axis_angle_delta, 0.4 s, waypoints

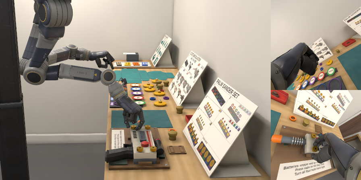R 382 -202 61, 0 0 -100, 74 -67 -1, 29, tips 14 25 124, 24 70 125, 6 68 124, -10 41 59, -22 40 53. L 408 275 220, 63 -16 -76, -74 20 -65, 0, tips 21 -44 80, 17 -48 125, 6 -44 74, -10 -40 66, -22 -39 59. Base. Camera -36 -1525 614, 30 92 -27, 95 -30 1

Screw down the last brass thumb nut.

right position: 0.3 -0.1 -0.1; rotation: -0.01 0.00 1.00 44.5; gripper: 3.3; thumb: 0.1 -0.1 0.1; index: 0.0 0.4 0.1; middle: 0.0 0.2 0.1; ring: 0.0 -0.1 0.6; little: 0.1 -0.1 0.5
left position: 0.2 0.0 -0.1; rotation: 0.29 0.95 0.09 0.1; thumb: 0.0 0.0 0.1; index: 0.0 0.0 0.0; middle: 0.0 0.0 0.0; ring: 0.0 0.0 0.0; little: 0.0 0.0 0.0
base: 0.0 0.0 0.0
